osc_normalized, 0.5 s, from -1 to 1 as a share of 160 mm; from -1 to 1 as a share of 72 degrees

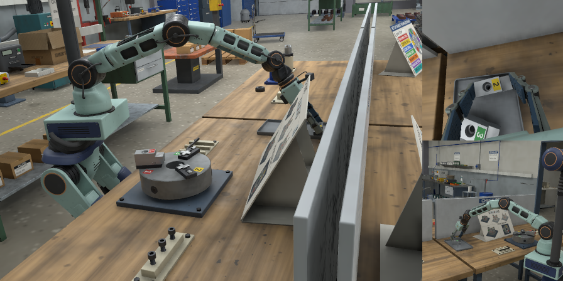R 843 63 41, 56 -7 -83, -12 -99 0, 77. Base. Camera 702 -1385 540, -16 92 -35, 99 14 -7

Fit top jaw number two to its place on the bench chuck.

[-0.023, -0.031, 0.152, 0.005, 0.005, -0.021, 0.02, 0.000, 0.000, 0.000]
